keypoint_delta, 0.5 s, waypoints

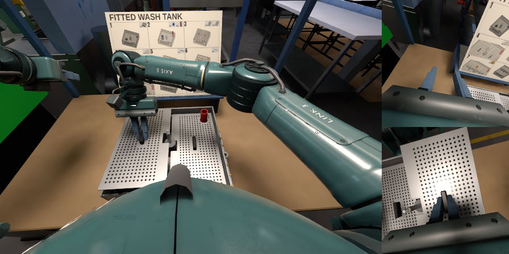R -154 361 267, 2 91 -42, -100 0 -6, 12. L -370 227 383, -7 63 77, 100 1 9, 40. Base. Head -4 50. Camera 535, 0 77 64, 100 0 0

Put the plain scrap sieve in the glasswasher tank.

R499529502486499499509499502 L500500500 B500500500 E500499
